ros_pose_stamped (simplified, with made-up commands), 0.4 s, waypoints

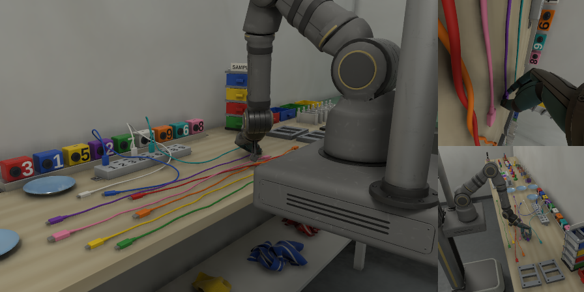R 438 -208 10, -3 -77 -64, 100 -4 0, 7, tips 12 26 105, 13 54 106, 6 37 62. Base. Camera -182 704 326, 62 -74 -26, -77 -64 0
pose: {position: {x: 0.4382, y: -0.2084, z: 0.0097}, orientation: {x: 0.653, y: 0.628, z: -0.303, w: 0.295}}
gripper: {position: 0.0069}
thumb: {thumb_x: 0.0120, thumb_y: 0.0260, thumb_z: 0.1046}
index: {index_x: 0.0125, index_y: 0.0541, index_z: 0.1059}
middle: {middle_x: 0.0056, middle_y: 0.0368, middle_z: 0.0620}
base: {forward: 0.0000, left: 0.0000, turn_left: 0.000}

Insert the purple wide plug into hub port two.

pose: {position: {x: 0.4403, y: -0.1996, z: 0.0378}, orientation: {x: 0.681, y: 0.613, z: -0.279, w: 0.289}}
gripper: {position: 0.0000}
thumb: {thumb_x: 0.0133, thumb_y: 0.0332, thumb_z: 0.1030}
index: {index_x: 0.0147, index_y: 0.0446, index_z: 0.1035}
middle: {middle_x: 0.0056, middle_y: 0.0361, middle_z: 0.0615}
base: {forward: 0.0003, left: -0.0001, turn_left: -0.001}
